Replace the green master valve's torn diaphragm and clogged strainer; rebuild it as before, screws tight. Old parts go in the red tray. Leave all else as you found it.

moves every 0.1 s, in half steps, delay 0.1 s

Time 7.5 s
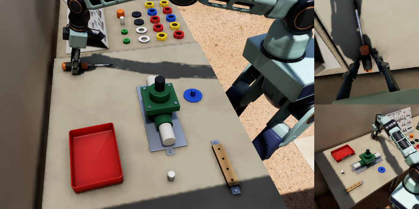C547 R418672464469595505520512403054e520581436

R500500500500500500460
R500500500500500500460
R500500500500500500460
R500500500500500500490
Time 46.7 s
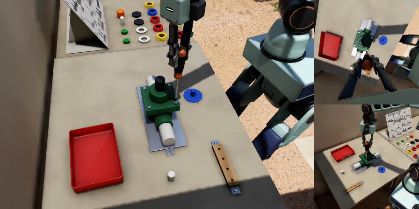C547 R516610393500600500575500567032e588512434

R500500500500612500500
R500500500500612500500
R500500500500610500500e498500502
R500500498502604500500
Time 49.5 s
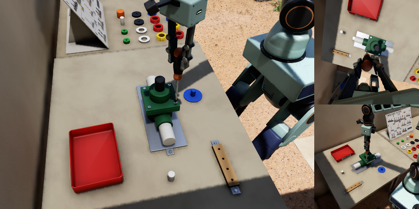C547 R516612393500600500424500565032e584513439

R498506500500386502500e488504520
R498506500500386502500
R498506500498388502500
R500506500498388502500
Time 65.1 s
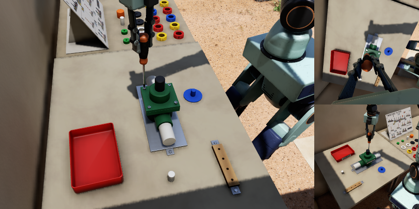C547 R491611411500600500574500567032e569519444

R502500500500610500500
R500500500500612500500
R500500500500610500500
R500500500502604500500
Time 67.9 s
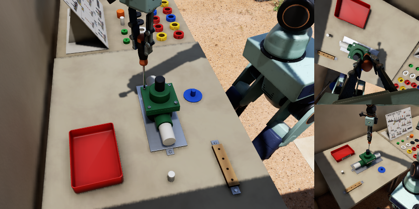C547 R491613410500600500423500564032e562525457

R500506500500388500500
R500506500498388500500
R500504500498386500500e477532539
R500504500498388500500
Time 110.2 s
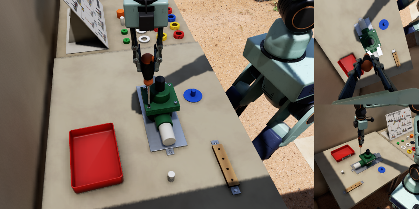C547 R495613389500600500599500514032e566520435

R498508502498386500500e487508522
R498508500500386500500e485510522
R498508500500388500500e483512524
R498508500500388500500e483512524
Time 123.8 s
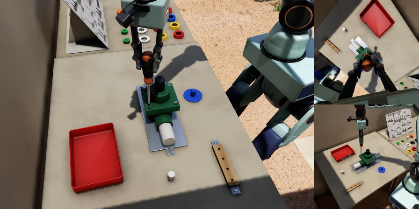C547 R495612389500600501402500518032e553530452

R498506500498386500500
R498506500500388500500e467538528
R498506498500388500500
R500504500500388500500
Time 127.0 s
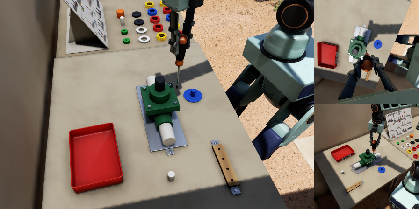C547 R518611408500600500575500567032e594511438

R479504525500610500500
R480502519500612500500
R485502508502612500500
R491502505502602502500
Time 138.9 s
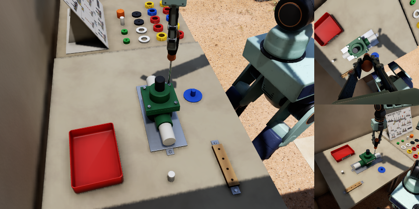C547 R512611415499600500512500599032e590512446

R500500498500610500500
R500500500500612500500
R500500498498612500500
R500500498498610500500
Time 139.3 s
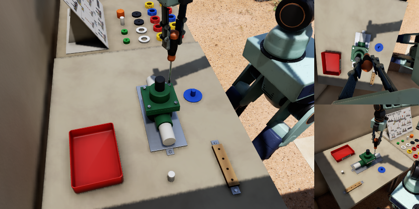C547 R512611414499600500581501558032e590512443

R500500500500610500500
R498500498500610500500
R498500498500604500500e496502500
R500500500500566500500
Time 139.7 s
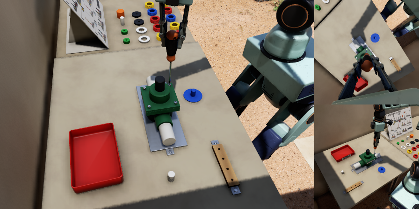C547 R512611414499600500595501469032e591511440

hold
R500498500
R500498500500500500500
R500502500
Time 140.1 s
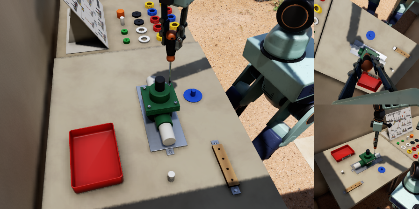C547 R512611414499600501582501443032e591512441

R500510500
R500516500498492498500
R500512500498454498500
R502508500500412500500
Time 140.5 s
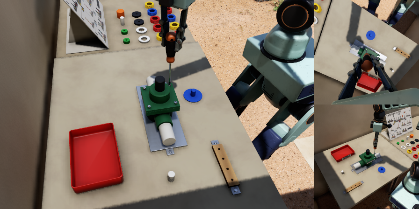C547 R512613414499600500582501443032e590512441

R502506500500392500500
R500506502500388500500e492502517
R500506502500386500500
R500506502500388500500
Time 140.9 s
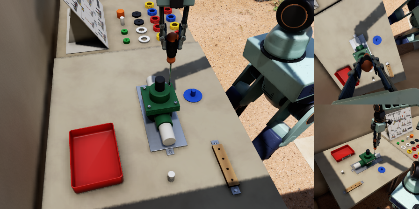C547 R512613414499600500599501514032e589512443

R500506502502388500500e492506519
R500506502502386500500
R500506502500388500500e489506529
R500506502500388500500
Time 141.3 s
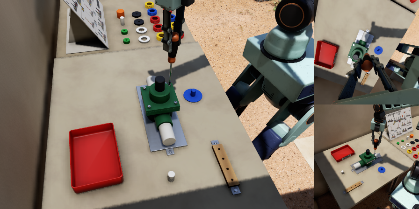C547 R512613414500600501556500583032e588513447

R498504502500386500500e483512542
R498504502500386500500
R498504502500386500500e473522560
R498504502500386500500
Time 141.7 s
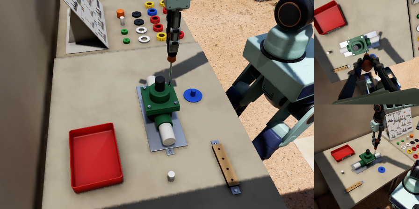C547 R512613414500600501477499597032e585515455

R496504502500386500500
R496504502500388500500e462538567
R498504500500388500500
R496504500498388500500
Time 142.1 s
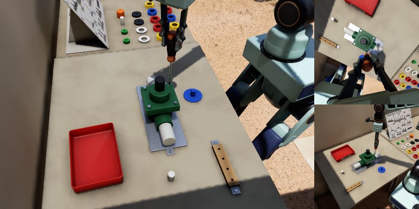C547 R512613414500600501417499556032e578522468

R498504500498388500500
R498504498498388502500e456556554
R498504498500388502500
R498504498500388500500
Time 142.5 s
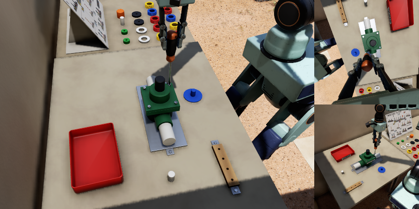C547 R512613415500600500403500477032e569532480

R498504498498388500500
R500504500498394500500e460560535
R500504500498434500500
R500504500498476500500
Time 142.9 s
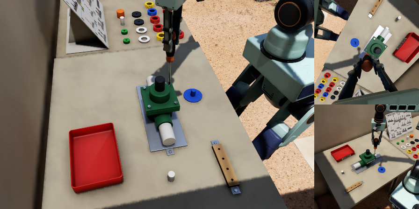C547 R512613414499600501459500409032e560543487

hold
hold
R498494498
R498486500498508500500
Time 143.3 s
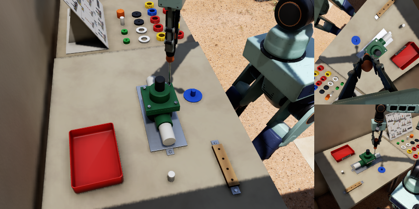C547 R512613414499600500469500405032e559545488

R498486500498546500500
R500494502500588500500
R500500500500608500500
R500500500500610500500e542448467
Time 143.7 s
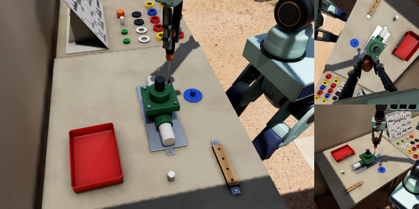C547 R512611414500600499448499415032e563540486

R500498502500610500500
R500498502500612500500
R502498500500610500500
R502500502500610500500e540456449
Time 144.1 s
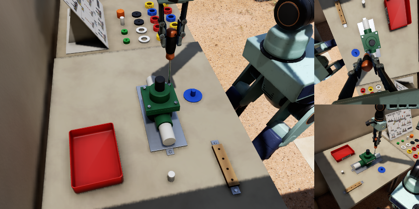C547 R512611415499600500400499491032e572528477

R502500500500610500500
R502500500498610500500
R502498500500610500500
R500498500500612500500e531472438
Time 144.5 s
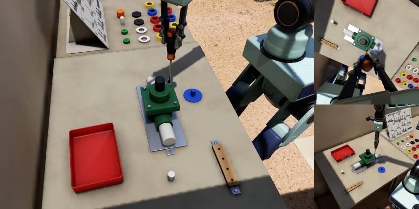C547 R512611415499600500420499560032e581519464

R500500498500612500500
R502500500500610500500
R502500500500608500500e517490460
R500500500500610500500
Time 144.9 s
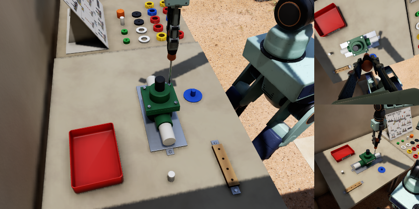C547 R512611415499600501501499600032e587513451

R500500500500612500500
R500498498500610500500
R500500498500610500500e504498485
R500500498500612500500
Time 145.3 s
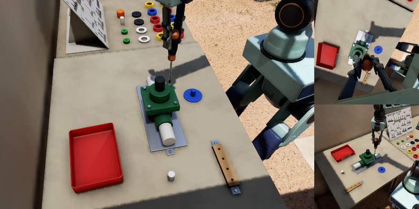C547 R512611414500600501574500567032e589512444

R500500500500614500500
R500500498500612500500
R498500500500610500500e502498496
R498500500500602500500
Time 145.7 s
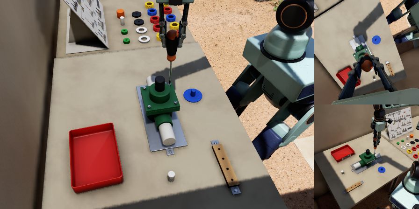C547 R512611414500600500600500499032e590512442

R500500500500566500500
hold
R500500500500504500500
hold
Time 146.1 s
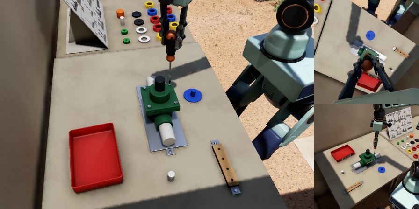C547 R512611414500600500582500443032e590512441

hold
R502508500500500502500
R502516500500492502500
R502512500500454500500
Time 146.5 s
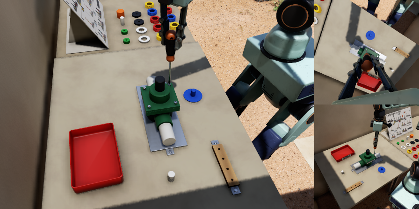C547 R512612414499600500582500443032e590512441

R500508500500412500500
R502506502500392500500e496502515
R502506502500388500500
R500506502500388500500
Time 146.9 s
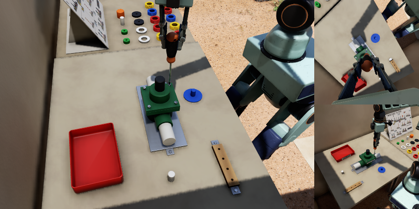C547 R512613414499600500600501493032e590512442

R500504502500388500500
R500504500500386500500e489506526
R500504500500388500500
R498504502500386500500
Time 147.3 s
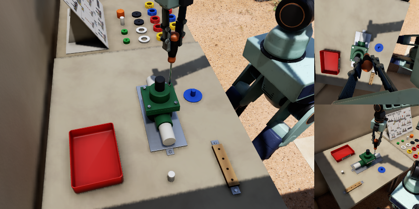C547 R513613414499600500572500569032e589512446

R498504502500388500500e483510538
R498504502500388500500
R498504502498386500500
R498504500498386500500e471524562
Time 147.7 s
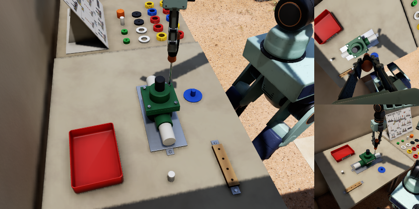C547 R512613415500600501497499600032e586514453

R498504500500388500500
R498504500500388500500e460536569
R498504500498386500500
R496504502498388498500
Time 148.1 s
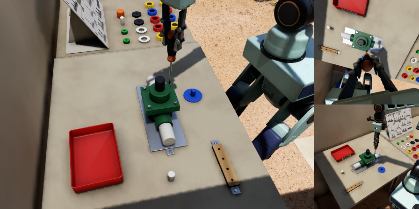C547 R512613414499600501424499565032e579520466

R496504500500388498500
R498504500500386500500e454554554
R500504500500388500500
R500504500498388500500
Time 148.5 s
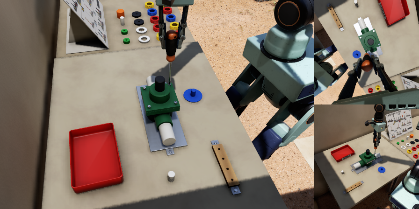C547 R512613415500600501400500498032e570530478

R498504498500388500500
R498504498500388500500e454562536
R500504498500396500500
R500504500498434500500
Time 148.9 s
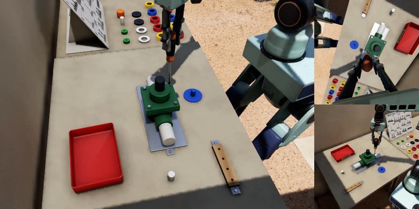C547 R512613414499600501443501418032e561541486

R500504500498476500500
hold
hold
R498494500
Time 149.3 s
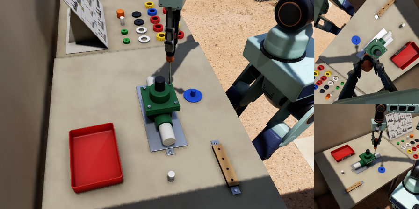C547 R512613414499600501469500405032e559545488

R498486500498508498500
R498486502500546500500
R500494502500588500500e532456480
R502498502500606500500
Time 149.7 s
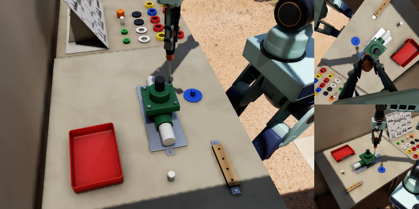C547 R512611414499600500456500410032e560543487

R500500502500608500500
R500500502500610500500
R502498502500612500500e543450458
R502498500498612500500
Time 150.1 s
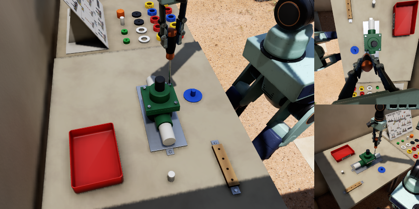C547 R512611415500600501405500470032e569531480

R502500500498612500500
R502500500500612500500
R502498500500610500500e539462441
R502498500500612500500
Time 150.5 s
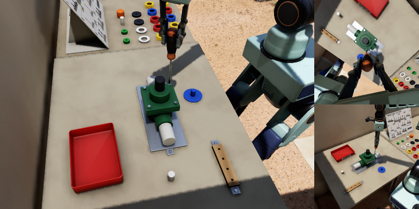C547 R512611415500600500414500551032e579521469

R502500500500612500500
R502500498500610500500e529474440
R502500498500610500500
R500500498500612500500
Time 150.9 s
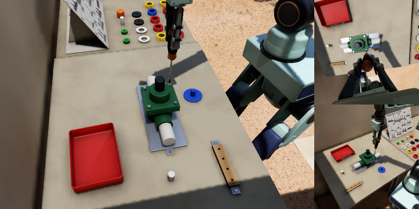C547 R513611415500600500480500598032e586515455

R500498498500612500500e516492462
R500498498500610500500
R500500500498610500500
R498500498500610500500
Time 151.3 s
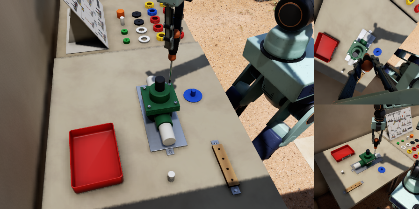C547 R513611414500600500559500581032e589512446

R498500498500610500500e501498490
R498500498500612500500
R500500500500612500500
R500500498500612500500
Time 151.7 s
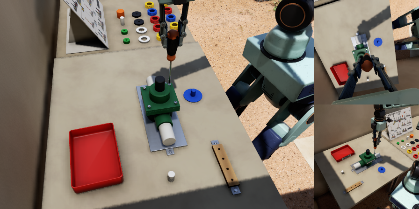C547 R512611414499600500599501510032e590512443

R498500500500604500500
R498500500500564500500
R500500500500522500500
hold
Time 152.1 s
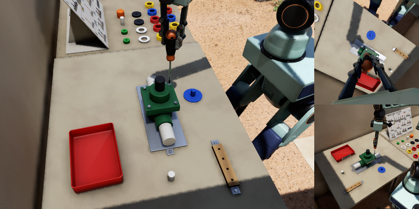C547 R512611414499600500583501444032e591511441

R500498500500500500500
R500500500
R500510500
R500518500500492500500
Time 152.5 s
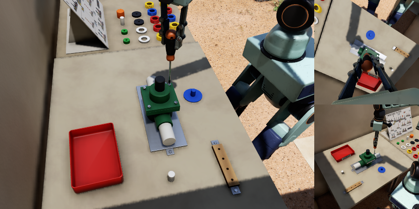C547 R512611414499600500582501443032e591511441

R500514500500454500500e490504515
R502508500500412500500
R502506502500394498500
R502506502502388500500
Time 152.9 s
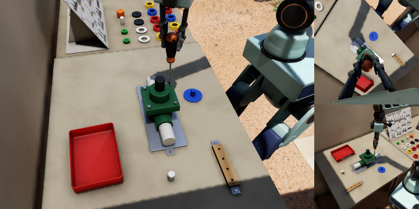C547 R512613414499600500593501463032e589512443

R502506502502386500500e494504519
R500506504500388500500
R500504504500388500500
R500504502500388500500e489506529
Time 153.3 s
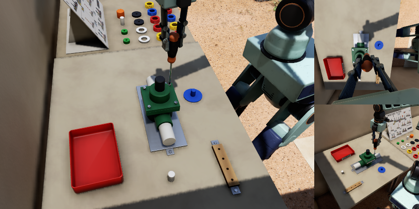C547 R512613414499600500585501553032e589512446

R500504502502388500500
R498504504500386500500e481512547
R498504504500388500500
R498504502500386500500e471522560
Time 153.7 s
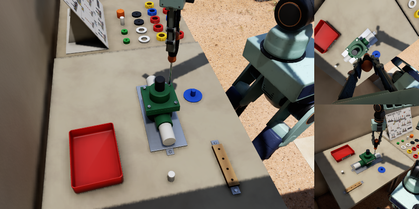C547 R513613414500600500518500598032e586514453

R498504502500386500500
R498504502500386500500e464534569
R496504502500388500500
R496504502500388500500
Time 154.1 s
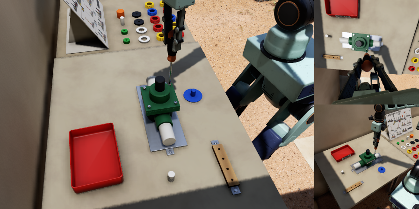C547 R512613415499600501439499579032e580519466

R496504500500388500500e457550562
R498504500500386500500
R498504498498386500500
R498504498498388500500
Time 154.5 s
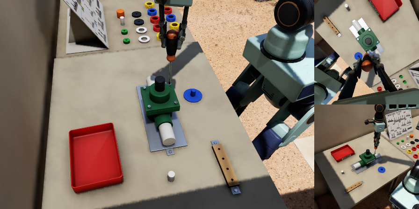C547 R512613415500600501400500508032e571529478

R498504498500388500500e455560542
R498504498500386500500
R500504500500386500500
R500504500498396500500
